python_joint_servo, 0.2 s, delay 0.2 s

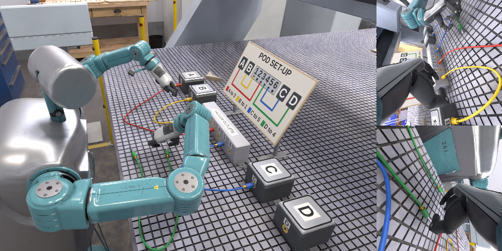R joints 101 14 -76 84 127 -84 -108, 440 58 43, 8 47 -88, -99 16 0, 17, tips 17 25 107, 17 70 107, 6 43 74. L joints 110 73 -70 114 97 -67 -36, 536 293 128, 45 17 -88, -34 94 0, 14, tips 17 -27 106, 17 -68 108, 7 -43 74. Torso joints 179. Base. Camera 264 -733 677, 27 79 -56, 95 -31 1
right.servo_j([1.757, 0.237, -1.328, 1.472, 2.214, -1.465, -1.886])
right.gripper.move(0.017)
right.move_thumb(0.017, 0.025, 0.107)
right.move_index(0.017, 0.070, 0.107)
right.move_middle(0.006, 0.043, 0.074)
left.servo_j([1.914, 1.274, -1.219, 1.994, 1.698, -1.167, -0.624])
left.gripper.move(0.014)
left.move_thumb(0.017, -0.027, 0.106)
left.move_index(0.017, -0.068, 0.108)
left.move_middle(0.007, -0.043, 0.074)
torso.move(0.179)
base.move(0.000, 0.000, 0.000)

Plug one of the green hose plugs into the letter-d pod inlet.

right.servo_j([1.722, 0.239, -1.339, 1.456, 2.184, -1.456, -1.914])
right.gripper.move(0.014)
right.move_thumb(0.017, 0.026, 0.107)
right.move_index(0.017, 0.069, 0.107)
right.move_middle(0.006, 0.044, 0.074)
left.move_thumb(0.017, -0.026, 0.106)
left.move_index(0.017, -0.068, 0.107)
